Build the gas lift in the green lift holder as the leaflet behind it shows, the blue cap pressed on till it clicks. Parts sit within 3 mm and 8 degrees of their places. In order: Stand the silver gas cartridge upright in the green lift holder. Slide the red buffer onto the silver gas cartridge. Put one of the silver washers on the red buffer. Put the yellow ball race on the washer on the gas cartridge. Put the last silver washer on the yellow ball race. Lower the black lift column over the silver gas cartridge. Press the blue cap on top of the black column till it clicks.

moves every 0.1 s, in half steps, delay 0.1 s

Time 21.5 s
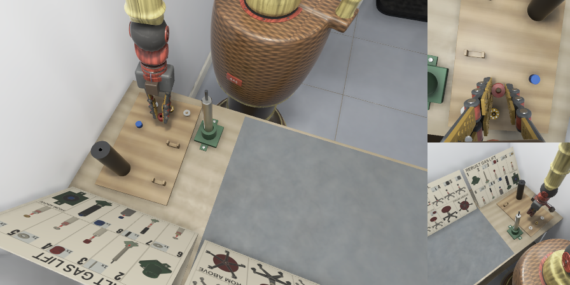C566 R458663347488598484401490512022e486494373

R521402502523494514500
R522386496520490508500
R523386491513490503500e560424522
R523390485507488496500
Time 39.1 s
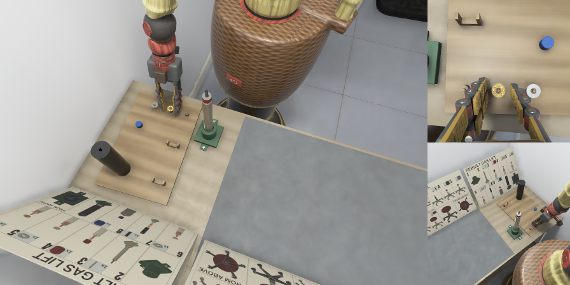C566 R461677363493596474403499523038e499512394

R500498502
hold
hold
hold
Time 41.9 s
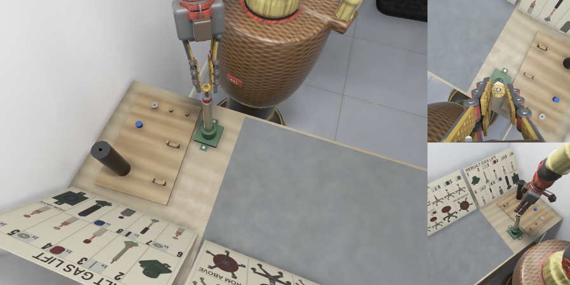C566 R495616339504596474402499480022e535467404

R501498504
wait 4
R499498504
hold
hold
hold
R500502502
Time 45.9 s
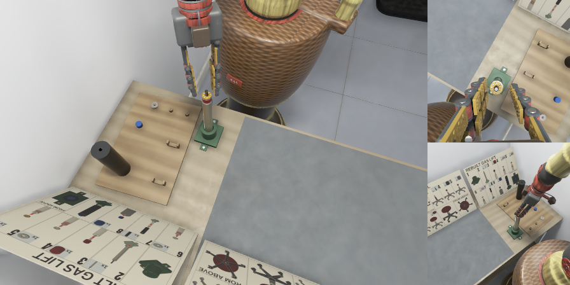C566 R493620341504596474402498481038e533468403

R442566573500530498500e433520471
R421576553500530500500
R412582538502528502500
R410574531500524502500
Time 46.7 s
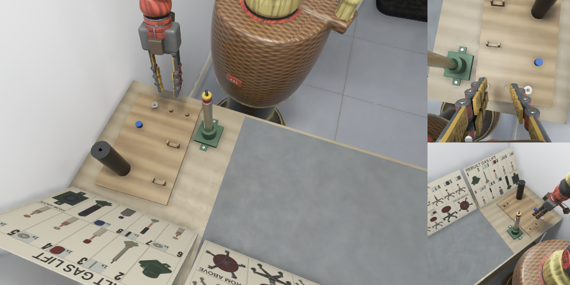C566 R464647360496596473401501516038e506486396

R425584534500526502500
R445578532501520504500
R468564523501512504500
R486542513
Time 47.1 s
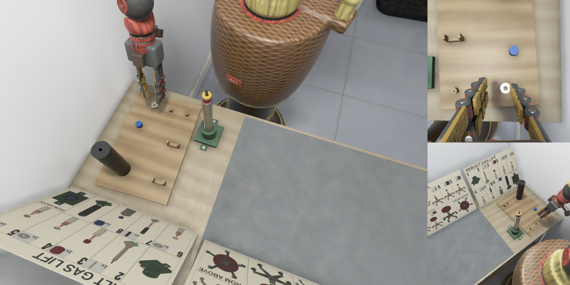C566 R449664366493596474405501531038e492501396

hold
hold
hold
hold
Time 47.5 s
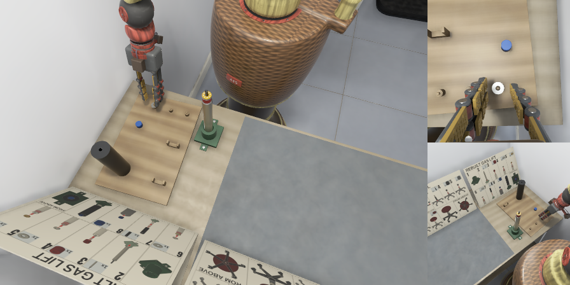C566 R446670367491596474406500533038e491507397

hold
hold
R504498499
hold
R504498499
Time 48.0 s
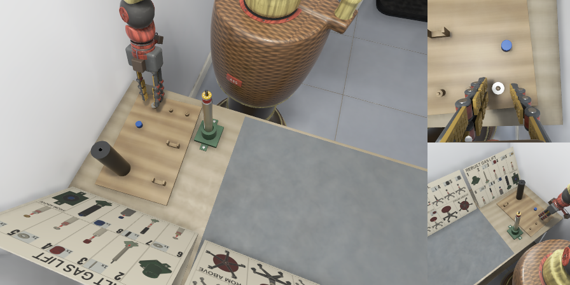C566 R447670367491596474406500533038e491507396

hold
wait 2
R502516502
R504534501
R504538501
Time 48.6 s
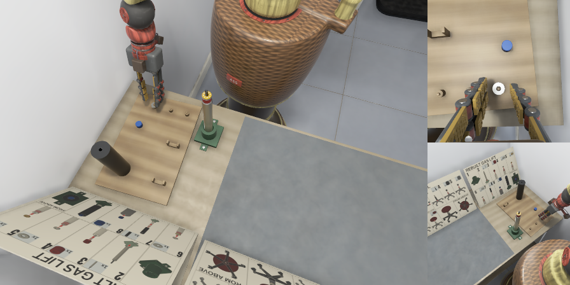C566 R447671367491596474406500533038e491508396

R502526500
R502512502
hold
R500496500
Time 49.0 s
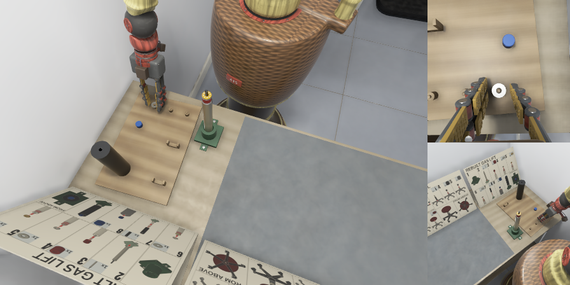C566 R447678367491596474406500533038e490514396

hold
hold
R502496502500500500462
R502496502
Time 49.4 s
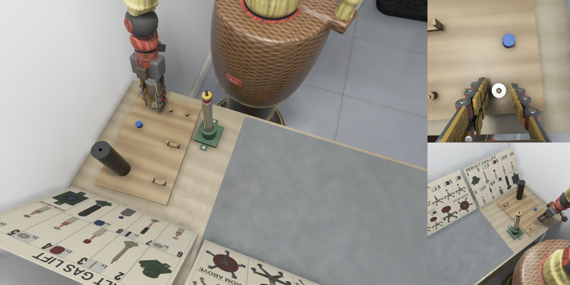C566 R447678367491596474406500533038e490514396

hold
hold
hold
hold
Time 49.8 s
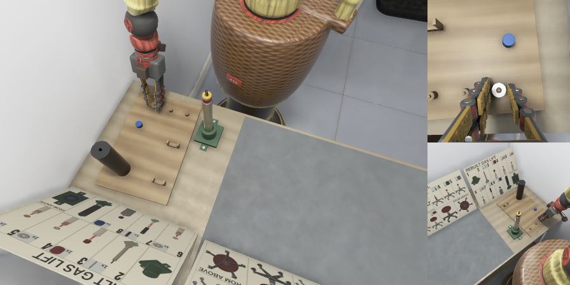C566 R447677367491596474406500533025e490514396

hold
hold
R502490500
R502478500
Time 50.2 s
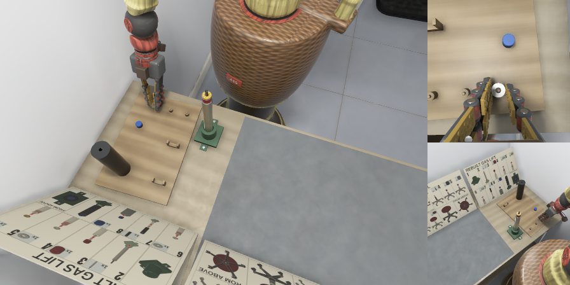C566 R447677367491596474406500533022e490514396

R507458496500496500500
R523442491500490500500
R537426482500484500500
R550414473500476500500
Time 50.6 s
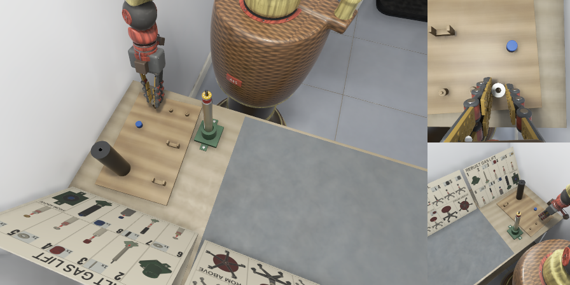C566 R449669366492596474404499529022e493508396

R554404466500474498500
R556398464500476498500
R556394464499478496500
R554394466500480498500
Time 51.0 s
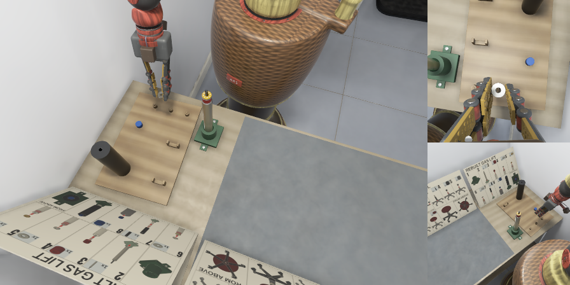C566 R460649359495596473401499513022e503491396

R556396466500480498500
R558398466500480498500
R566402462500480498500
R571408459500478498500
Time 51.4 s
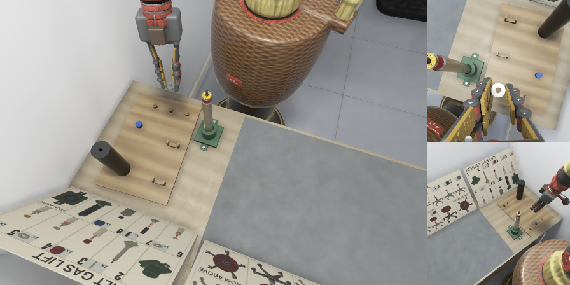C566 R471629352499596473400499500022e518476399

R581426457500476498500
R593452454500474498500
R585478458500478498500
R563492469500486498500
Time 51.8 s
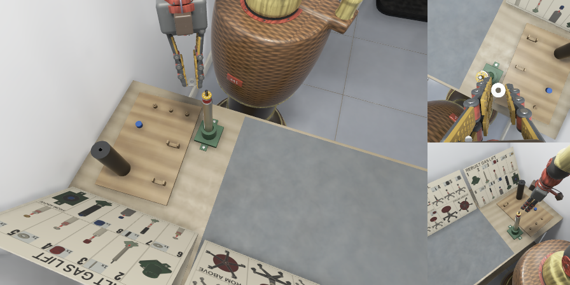C566 R489617343503597474401499484022e533468404

R535498483
R515502495
hold
hold
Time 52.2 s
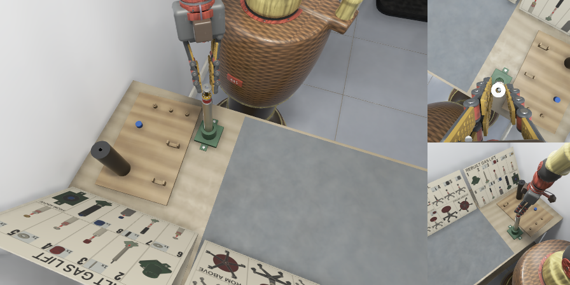C566 R495617339505596474402499480022e536468405

hold
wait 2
R498498502
R497498505
hold
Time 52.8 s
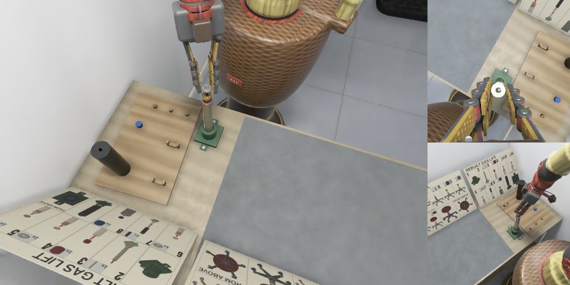C566 R495617339505596474402499480022e535468405

hold
hold
R500502502
R498506502
R498508502
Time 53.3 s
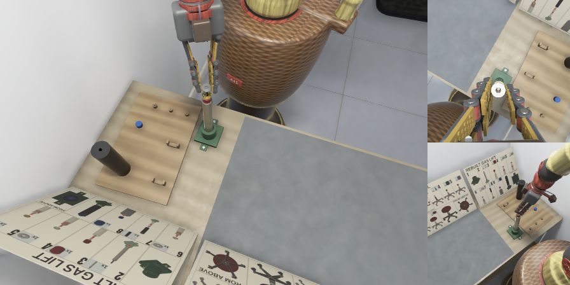C566 R495617340505596474402499480022e535468405

R499508504
R501506504
R501506504
R500506502
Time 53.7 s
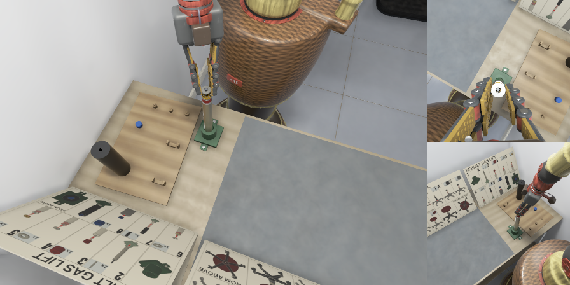C566 R495619340505596474402499480022e534469403

R500508502
R498508502
R498508502
R498506502
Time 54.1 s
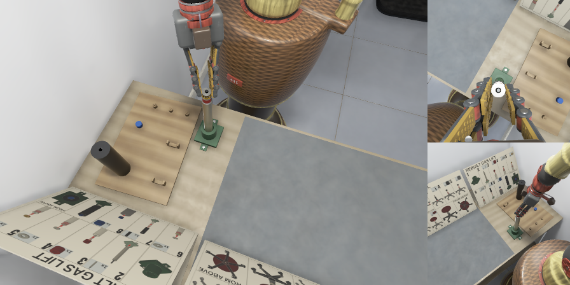C566 R495621340505596474402500480022e533470402

R500506502
hold
hold
hold
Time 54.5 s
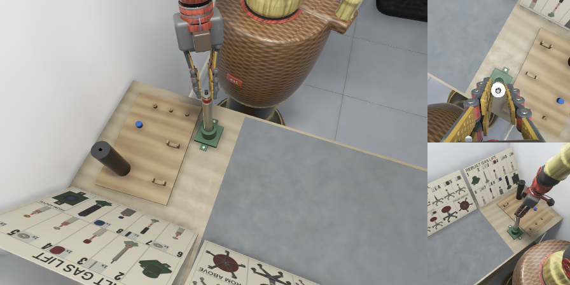C566 R495623340505596474402499480022e532471401

R500498502500500500540
R500498502500500500540
R500498502498500500540
R499498504498500500540
R499496504500500500540
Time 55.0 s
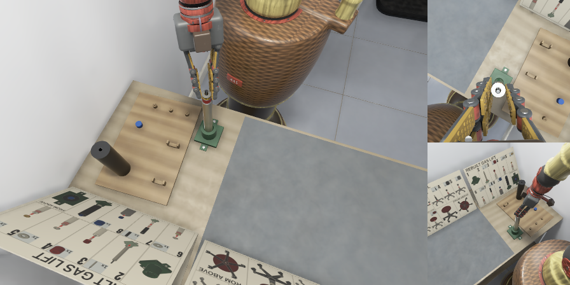C566 R495623340505596473402499480025e532471401

R500496502500500500540
R500498502500498500538
R500498502
hold
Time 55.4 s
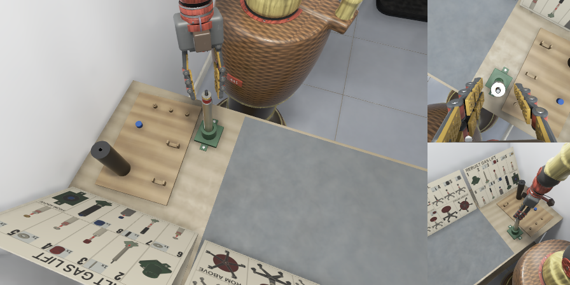C566 R494623340505596474402499479058e532471401

hold
hold
hold
R496486503
R492468502
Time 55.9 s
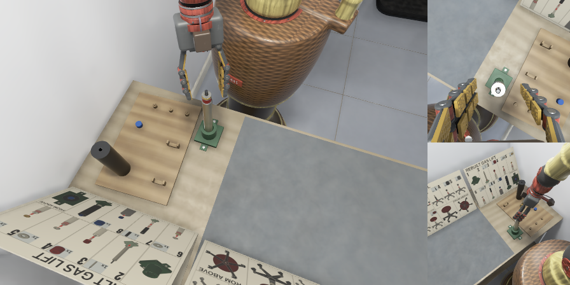C566 R495623340505596474402499479074e532471401

R478452504495504497500
R462446512488512492500
R441456512480518490500
R429478502477524488500
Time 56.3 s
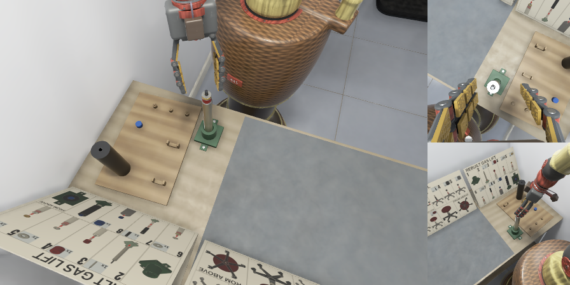C566 R491615340506595470402501482074e535469406

R420504488478526490500
R411526473478528494500
R407540466479528498500
R409548464482526502500
